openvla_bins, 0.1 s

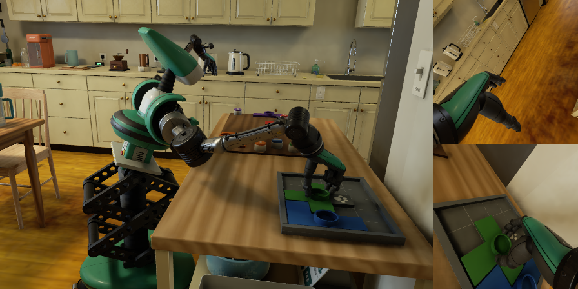R 271 120 864, -2 94 34, 93 -10 35, 51, tips 16 12 124, 24 78 125, 6 78 126, -10 42 56, -22 41 51. L -44 -421 1974, -2 95 32, -65 23 -73, 96, tips 15 12 123, 21 -106 124, 4 -106 125, -12 -107 122, -28 -104 102. Base. Camera 1284, 2 -95 -32

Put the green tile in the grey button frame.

128 124 127 128 128 128 147 128 127 128 128 128 128 128 129 128 128 128 128 128 128 128 128 128 128 128 128 128 255 128 128 128 128 128 128 128 128 128 128 128 128 128 128 128 128 128 128
